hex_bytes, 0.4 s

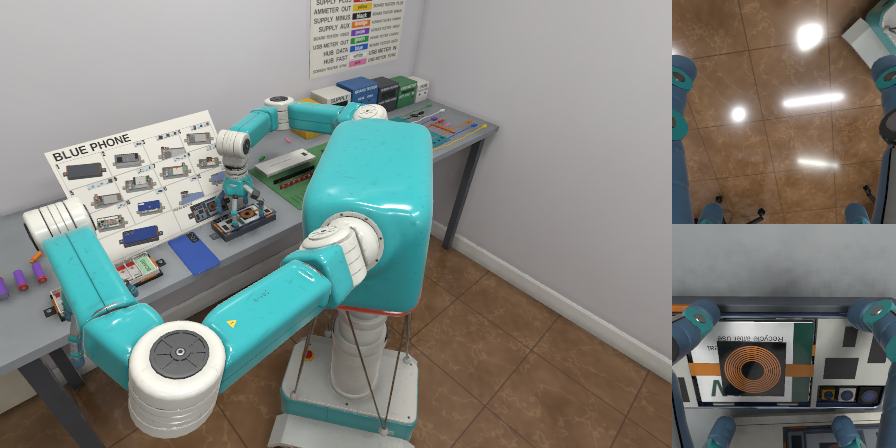R -236 684 908, 0 100 -1, -100 0 4, 102, tips 0 -58 123, 57 0 123, 0 58 123, -58 0 123. L -361 574 426, 0 100 0, 19 0 98, 126, tips 0 73 123, 73 0 123, 0 -73 123, -73 0 123. Base. Camera 729, 3 62 79, 100 -6 0

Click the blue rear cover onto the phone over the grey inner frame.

8888727A27F37E99B32FA8008148017E380080180080080081A800801800800800800800800000800800800800800800800800800800800800800800800
